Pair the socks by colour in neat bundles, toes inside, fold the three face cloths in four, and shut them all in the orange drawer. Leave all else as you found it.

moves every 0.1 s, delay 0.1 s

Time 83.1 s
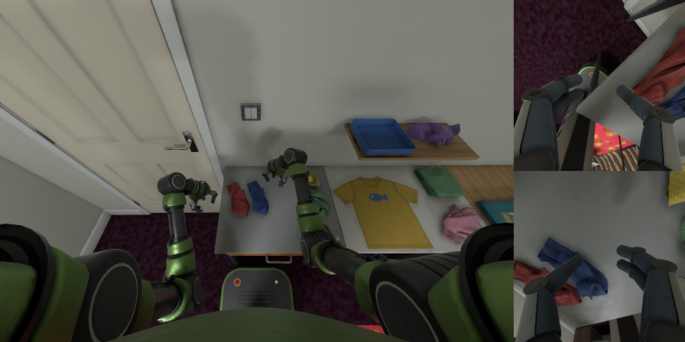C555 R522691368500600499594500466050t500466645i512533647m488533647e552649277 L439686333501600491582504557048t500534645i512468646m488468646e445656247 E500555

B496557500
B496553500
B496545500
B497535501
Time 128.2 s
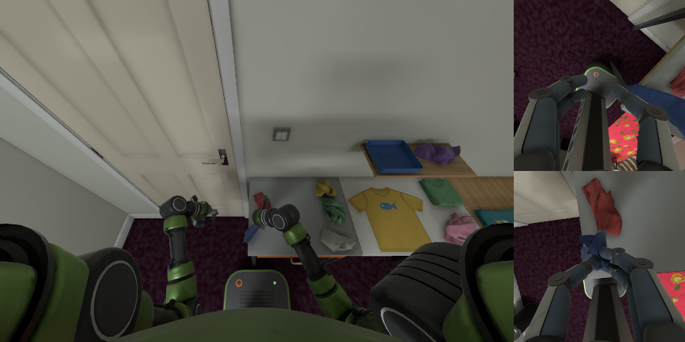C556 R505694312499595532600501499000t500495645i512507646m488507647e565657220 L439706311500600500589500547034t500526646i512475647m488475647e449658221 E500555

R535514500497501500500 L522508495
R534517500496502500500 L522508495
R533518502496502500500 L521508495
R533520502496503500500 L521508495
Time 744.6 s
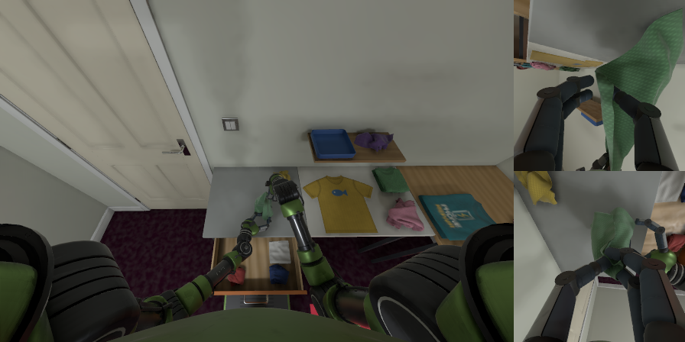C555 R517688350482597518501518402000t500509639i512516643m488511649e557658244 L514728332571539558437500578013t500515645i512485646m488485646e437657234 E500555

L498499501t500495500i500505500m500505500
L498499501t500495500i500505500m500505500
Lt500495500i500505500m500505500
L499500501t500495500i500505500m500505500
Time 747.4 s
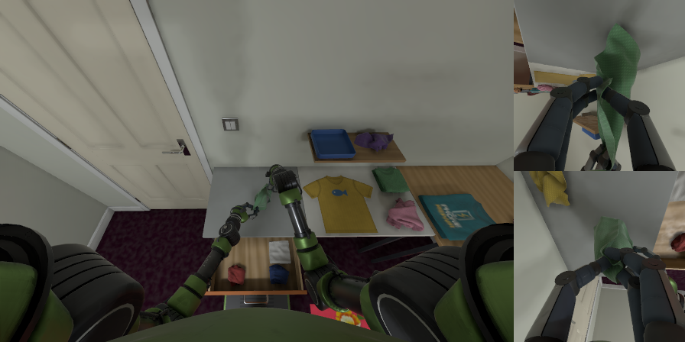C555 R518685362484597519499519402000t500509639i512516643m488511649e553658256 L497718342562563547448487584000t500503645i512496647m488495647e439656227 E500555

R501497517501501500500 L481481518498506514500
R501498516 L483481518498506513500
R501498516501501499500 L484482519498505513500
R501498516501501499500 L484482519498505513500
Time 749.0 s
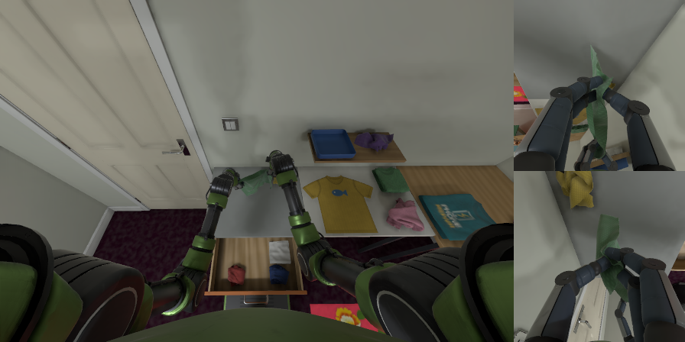C555 R519685382486597522495522403000t500509639i512516643m488511649e549654271 L479697370529591530477477594000t500503645i512497647m488495647e448658252 E500555

R501501512501501500500 L496482525498504510500
R501501512 L497482525499504510500
R501501511 L498483523499503510500
R501501510500501499500 L498483521499503509500
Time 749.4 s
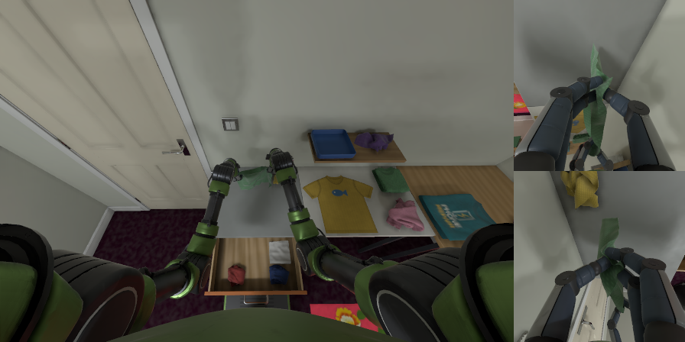C555 R520686386486596523494522403000t500509639i512516643m488511649e549653274 L477692378520594526484477596000t500503645i512497647m488495647e451656263 E500555

R501500508 L498486517499503507500
R501500506 L499488514499502505500
L499493509
hold
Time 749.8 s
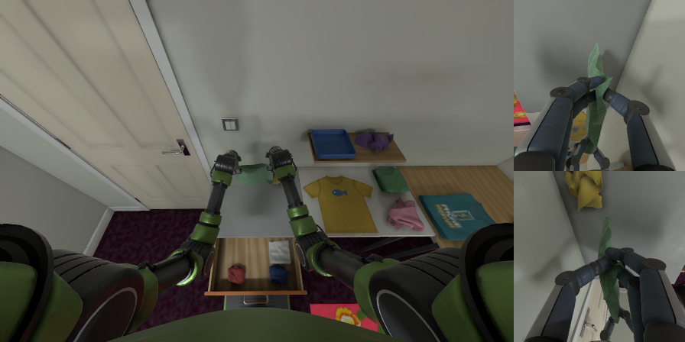C555 R520686389487597523493522403000t500509639i512516643m488511649e548652277 L476687385513596525489477597000t500503645i512497647m488495647e453654271 E500555

hold
hold
hold
hold
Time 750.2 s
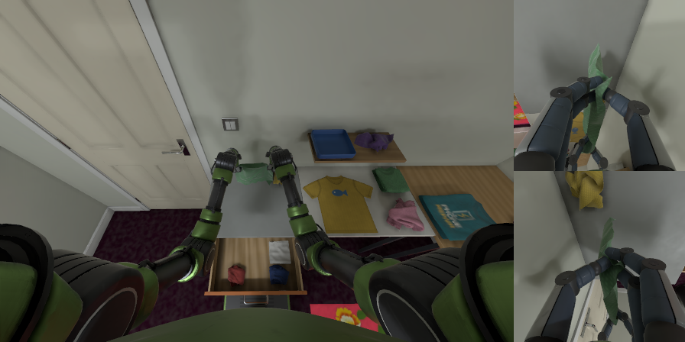C555 R520686390487597523493522403000t500509639i512516643m488511649e548652277 L476686386512596524489477597000t500503645i512497647m488495647e453653272 E500555

hold
hold
hold
hold
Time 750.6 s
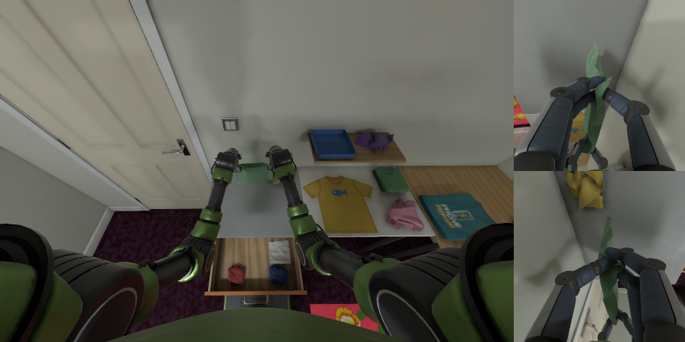C555 R520686390487597523493522403000t500509639i512516643m488511649e548652277 L476686386512596524489477597000t500503645i512497647m488495647e453653272 E500555

hold
hold
hold
hold
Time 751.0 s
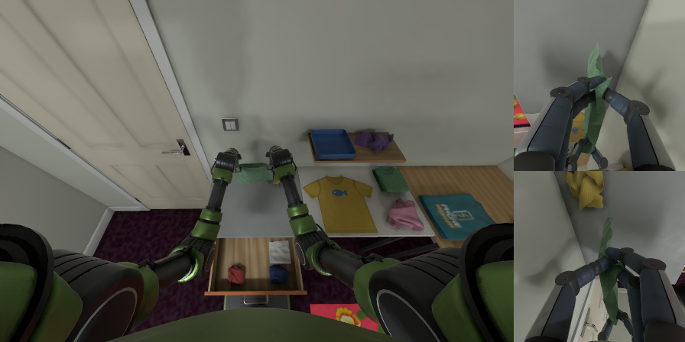C555 R520686390487597523493522403000t500509639i512516643m488511649e548652277 L476686386512596524489477597000t500503645i512497647m488495647e453653272 E500555

hold
hold
hold
hold
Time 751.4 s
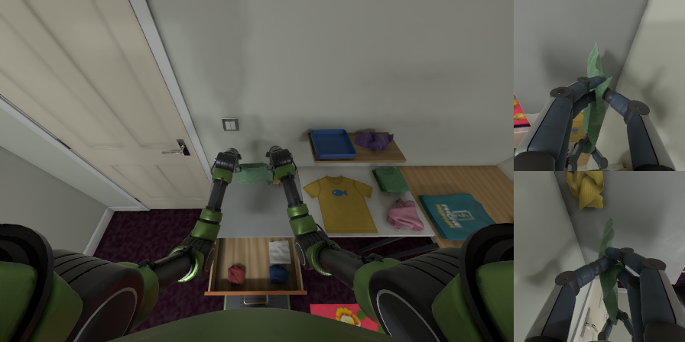C555 R520686390487597523493522403000t500509639i512516643m488511649e548652277 L476686386512596524489477597000t500503645i512497647m488495647e453653272 E500555

hold
hold
hold
hold
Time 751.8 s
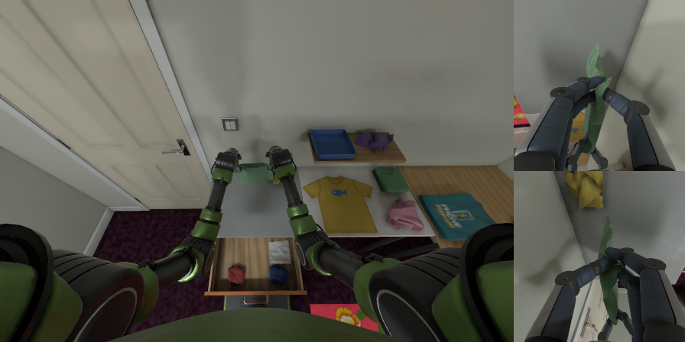C555 R520686390487597523493522403000t500509639i512516643m488511649e548652277 L476686386512596524489477597000t500503645i512497647m488495647e453653272 E500555

hold
hold
hold
hold
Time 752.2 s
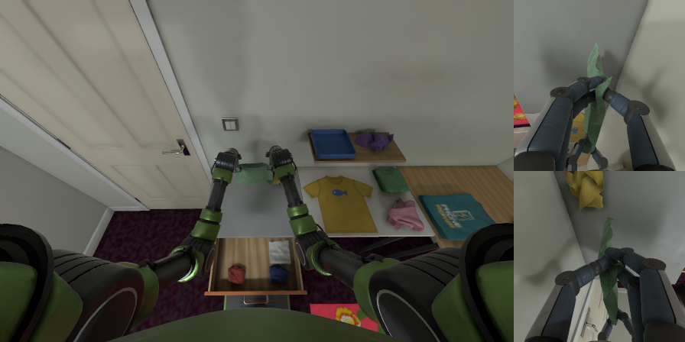C555 R520686390487597523493522403000t500509639i512516643m488511649e548652277 L476686386512596524489477597000t500503645i512497647m488495647e453653272 E500555

hold
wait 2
R500501499 L500500498
R500507499e500507501 L500506498e500507501
R500515499e500515501 L500515499e500515502
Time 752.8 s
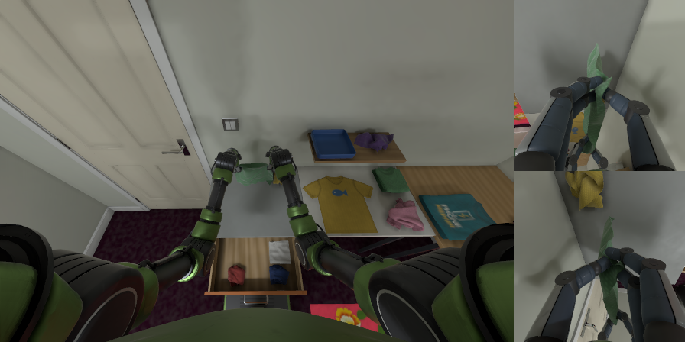C555 R520686390487597523493522403000t500509639i512516643m488511649e548652277 L476686386512596524489477597000t500503645i512497647m488495647e453653272 E500555

R500522499e500523501 L500522499e500523502
R500524499e500526501 L500524499e500525502
R500520499e500522501 L500520499e500522502
R500512499
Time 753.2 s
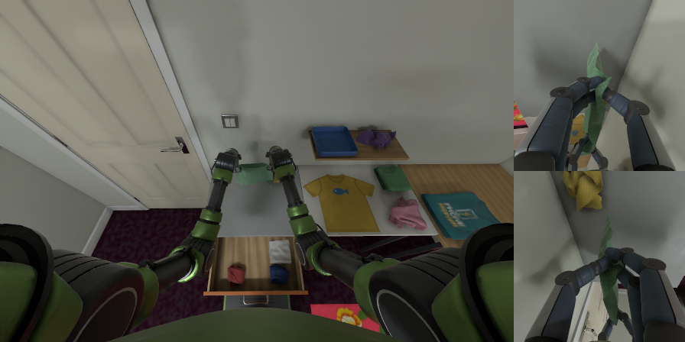C555 R518686394487597523493522403000t500509639i512516643m488511649e546652282 L474686391512596524489477597000t500503645i512497647m488495647e451653277 E500555

hold
hold
hold
hold
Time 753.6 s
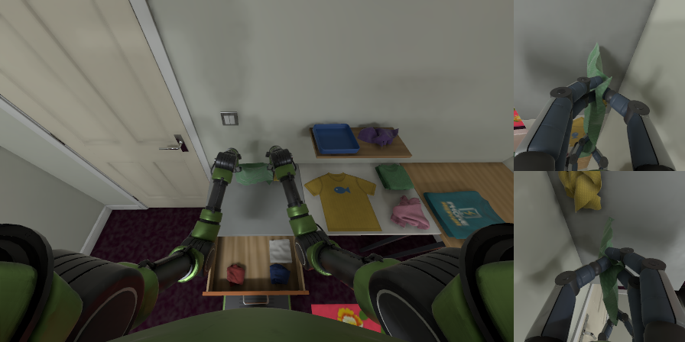C555 R525686388487596523493522403000t500509639i512516643m488511649e553652275 L481686384512596524490477597000t500503645i512497647m488495647e458653271 E500555

hold
hold
hold
hold
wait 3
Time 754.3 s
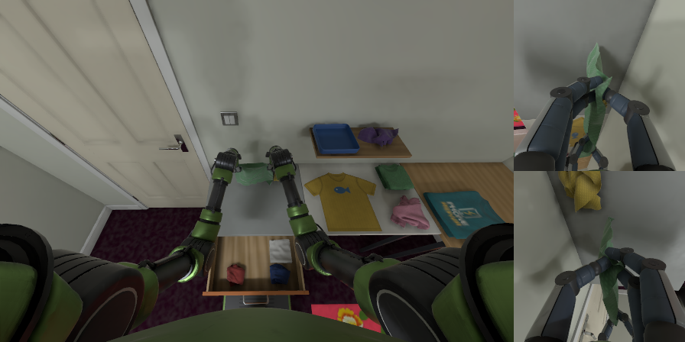C555 R525686388487597523493522403000t500509639i512516643m488511649e553652275 L481686384512596524490477597000t500503645i512497647m488495647e458653271 E500555

hold
R500501494501500500500 L500502494501500500500
R501504487502500500500 L500505487502500500500
R501507479504500500500 L501509479503501500500
R501509473506500500500 L501511474505501500500
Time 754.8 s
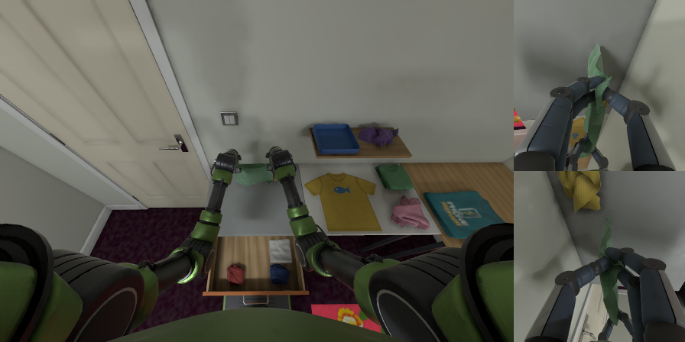C555 R525687387487596524493523403000t500509639i512516643m488511649e553652273 L481687383512596525490476597000t500503645i512497647m488495647e457654269 E500555

R501511468507500501500 L500514469506500501500
R501513465507501501500 L500516466507500501500
R502515464507501500500 L501517464507500500500
R501517464507500500500 L501518464507500500500t500471480
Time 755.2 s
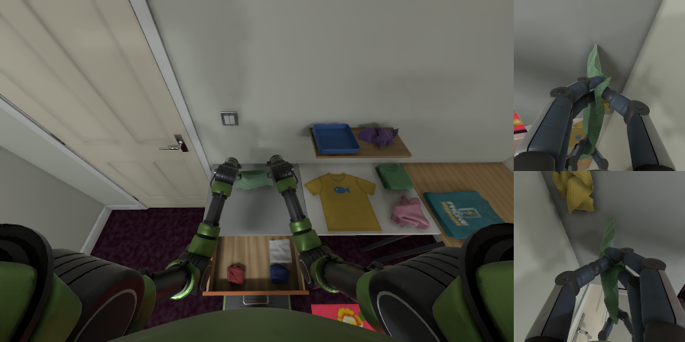C555 R526691378487594530493530405000t500509639i512516643m488511649e556656262 L481691374512594531490471595000t500503645i512497647m488495647e455657258 E500555

R501518464507500500500 L500520464507500500500
R500519464507500500500 L500520464507500500500
R501520464507500500500 L500521464507501500500
R500520464507500500500 L501521465507501500500
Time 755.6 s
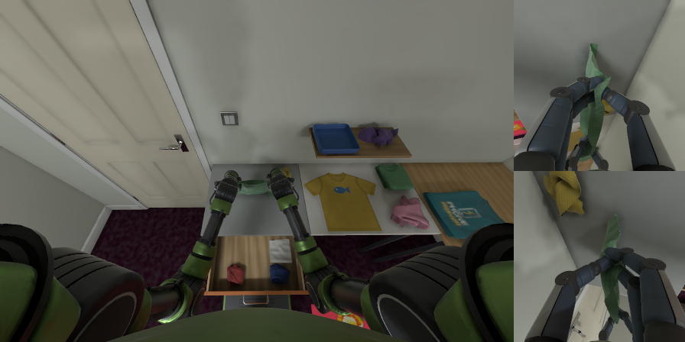C555 R526697365487591539492538408000t500509639i512516643m488511649e561658245 L481698362512591539490462592000t500503645i512497647m488495647e450658240 E500555

R500521465507500500500 L501522465507500500500
R500521465507500501500 L501521465507500500500
R500521465508499501500 L501521465508500500500
R501521465508499500500 L501522465508501500500
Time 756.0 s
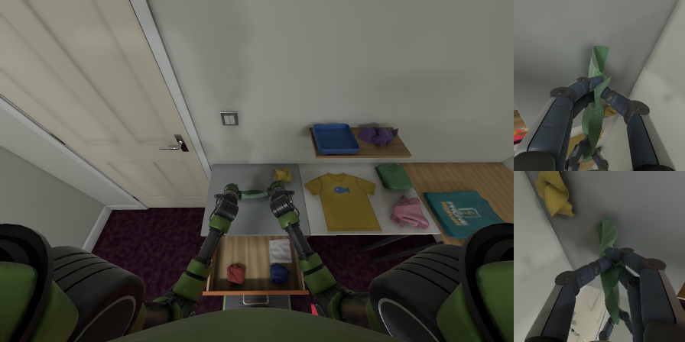C555 R526704355487588546492545411000t500509639i512516643m488511649e566658233 L481705351512588546490455589000t500503645i512497647m488495647e446657228 E500555

R500521464508499500500 L501522465508501500500
R500521464508500500500 L500522465508500500500
R500521465508500500500 L500522465508500500500
R500521465508500501500 L501522464508500500500
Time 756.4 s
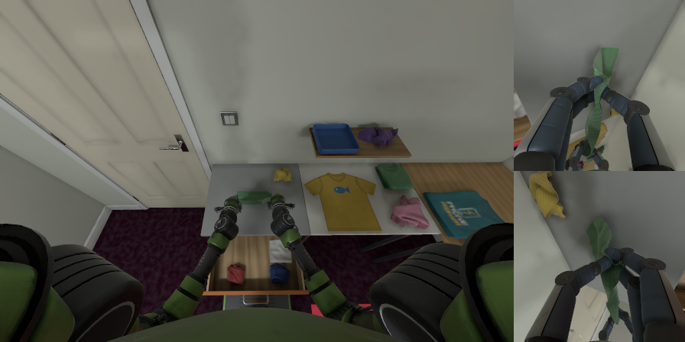C555 R526711344487584553492553415000t500509639i512516643m488511649e572656224 L481712341511584553490447584000t500503645i512496647m488495647e440654219 E500555

R500520465508500501500 L501521464508500500500
R500520464508500501500 L501520465508500500500
R500518464509500500500 L501518465509501500500
R500516464509499500500 L501517465509501500500
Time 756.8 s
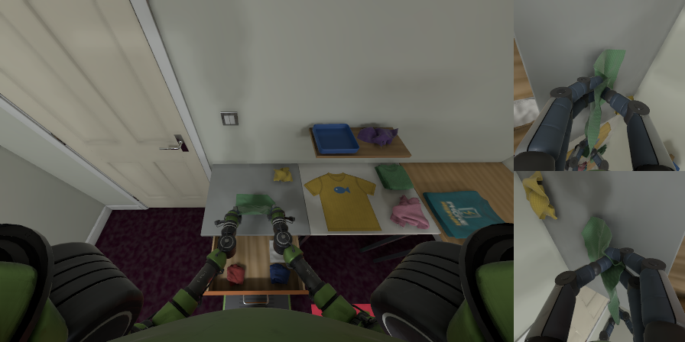C555 R526718333487579560492560420000t500509639i512516643m488511649e580653219 L481719329511579560490440580000t500503644i512496647m488495647e432652216 E500555

R500513466508499500500 L501514466508501500500
R500511468507500501500 L501512469507500500500
R500509473505500501500 L500509473505500500500
R501506478504500500500 L500506479504500500500
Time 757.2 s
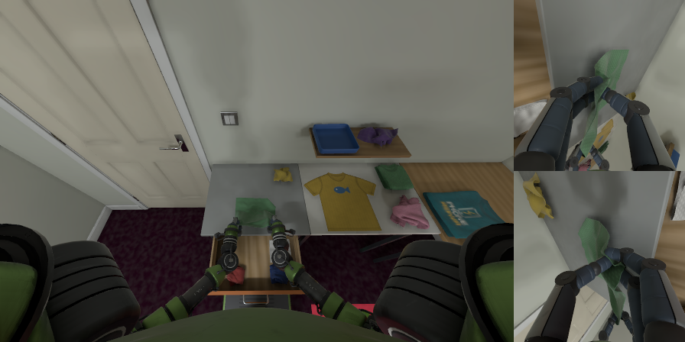C555 R526722322487573567492567426000t500509639i512516643m488511649e588651220 L482724319511573567491433574000t500503644i512496647m488495647e423650217 E500555

R501504486 L500503486
hold
hold
hold
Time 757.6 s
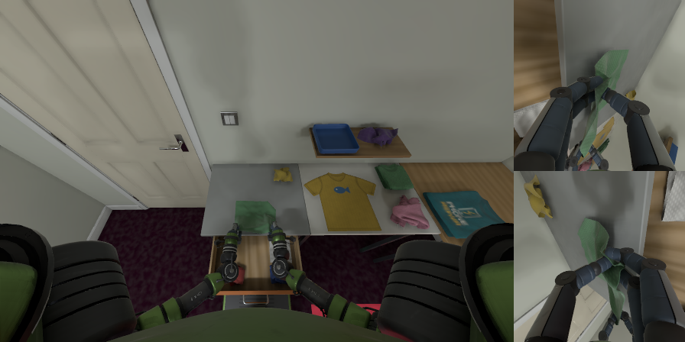C555 R526723318487571569492569428000t500509639i512516643m488510649e590651221 L482725315511571569491432572000t500503644i512496647m488495647e421650219 E500555

hold
L500500500
hold
R499500500
L500501501
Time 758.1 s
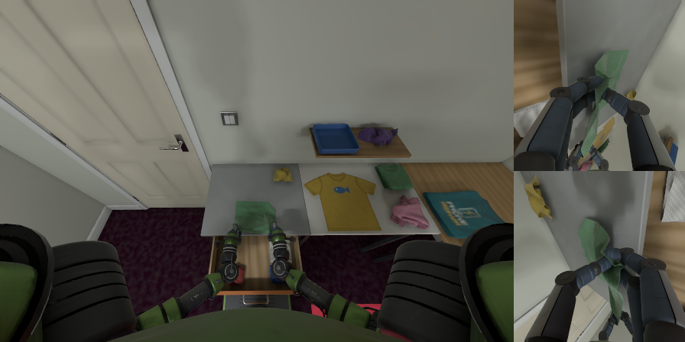C555 R526723317487571569492569428000t500509639i512516643m488510649e590651221 L482725315511572569491432572000t500503644i512496647m488495647e420650219 E500555

hold
hold
hold
hold
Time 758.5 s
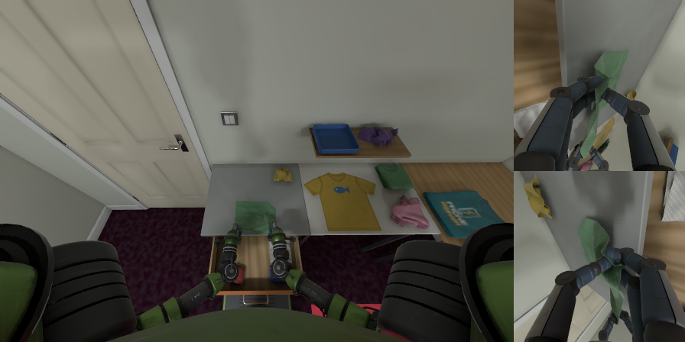C555 R526723318487571569492569428000t500509639i512516643m488509649e590651221 L482725315511572569491432572000t500503644i512496647m488495647e421650219 E500555

R500499500t500516489
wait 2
R500500500
hold
R500499501 L500499501
R500498505498500500500 L500497504498500500500
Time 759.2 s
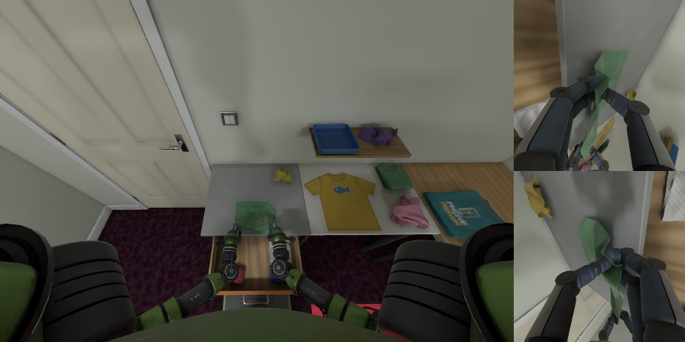C555 R526723318487571569492569428000t500510639i512516643m488510649e590651221 L482725315511572569491432572000t500503644i512496647m488495647e421650219 E500555

R501495510495500500500 L500494509496500500500
R502493515492500500500 L500492514492500500500
R502492519489500500500 L500491518489500499500
R502491523487500500500 L500490522487500499500
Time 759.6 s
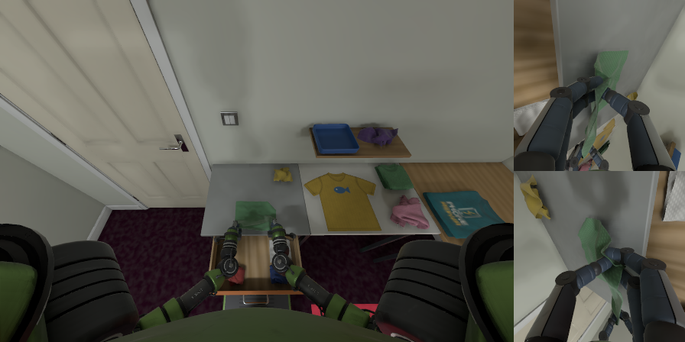C555 R527722321487575564492564424000t500510639i512516643m488510649e588651219 L482724318511576565491436576000t500503644i512496647m488495647e423650217 E500555

R501491526486500500500 L500489525486500499500
R501492528485500500500 L501490527485500500500
R501494529484500500500 L501492528485500500500
R500496529484500500500 L501494529485500500500
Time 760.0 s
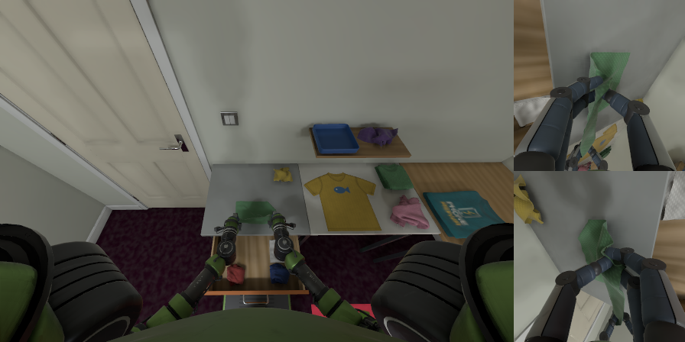C555 R527720329488585551492551414000t500510639i512516643m488509649e580653218 L482722326511585551490450586000t500503645i512496647m488495647e431652215 E500555

R500498529484499500500 L501497528484501499500
R499501528485499500500 L501500528485501499500
R499505527485499500500 L501503527485501500500
R499508526485499500500 L500507526485501500500
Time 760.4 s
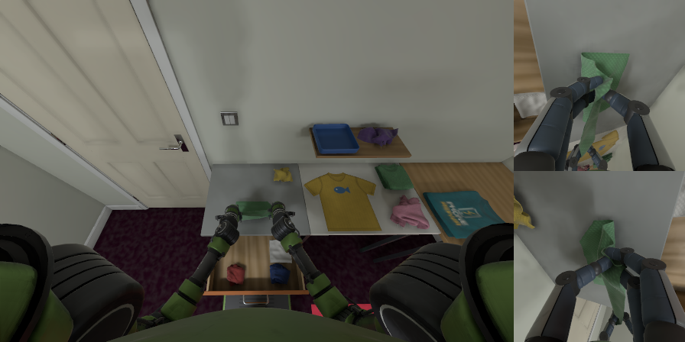C555 R527720338488593536492535407000t500510639i512516643m488509649e571656225 L482721334512592536489465593000t500503645i512496647m488495647e440655221 E500555

R500510526485499500500 L500509525485501500500
R500513524486500500500 L500511523486501500500
R500515522487500500500 L500513522487500500500
R500517520488500500500 L501516520487500500500
